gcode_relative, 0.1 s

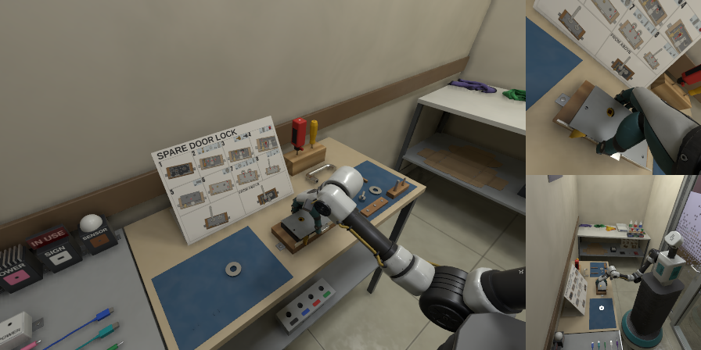R 539 -262 848, -6 2 -100, 96 -26 -6, 86, tips 16 -3 125, 21 97 126, 4 98 125, -13 97 121, -27 94 107. Base. Camera 288 238 1452, 51 -60 -61, -77 -63 -3

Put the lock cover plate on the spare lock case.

G91 G1 X-0.3 Y-0.3 Z1.5 A0.0 B0.0 C0.0 S69.1
